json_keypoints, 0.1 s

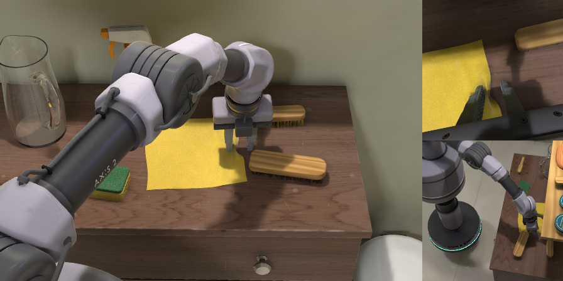R 271 -633 16, 20 -17 -97, -64 -77 0, 31. Camera -432 114 1028, 52 -49 -70, -69 -72 -1
{"arm": {"points": [247.3, -612.4, 131.8, 287.3, -613.1, 15.8, 254.6, -652.4, 16.0]}}

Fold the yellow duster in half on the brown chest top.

{"arm": {"points": [251.2, -608.5, 129.8, 289.2, -611.5, 13.8, 260.7, -645.7, 13.9]}}
